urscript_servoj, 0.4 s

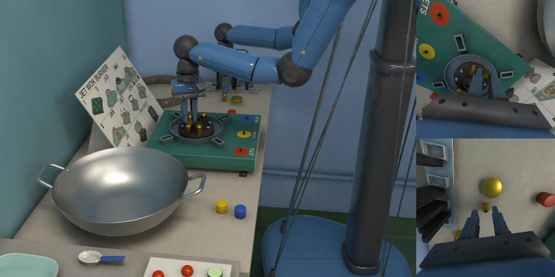R joints 28 -1 89 0 -88 -40, 386 -377 55, 0 0 -100, -21 98 0, 31. L joints -21 15 86 0 -101 -53, 501 58 151, 0 1 -100, 96 28 0, 18. Torso joints 785. Base. Camera 409 1467 866, 2 -87 -49, -100 -1 -2
servoj([0.4875, -0.0217, 1.5613, 0.0013, -1.5357, -0.6975]) # right
rq_move(172) # right
servoj([-0.3637, 0.2679, 1.4973, -0.0079, -1.7712, -0.9211]) # left
rq_move(207) # left
set_torso([0.785])
set_base([0.000, 0.000, 0.0000])

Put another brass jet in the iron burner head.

servoj([0.4846, -0.0229, 1.5638, -0.0001, -1.5365, -0.6939]) # right
servoj([-0.4493, 0.4093, 1.2362, -0.0018, -1.6489, -0.8745]) # left
rq_move(255) # left
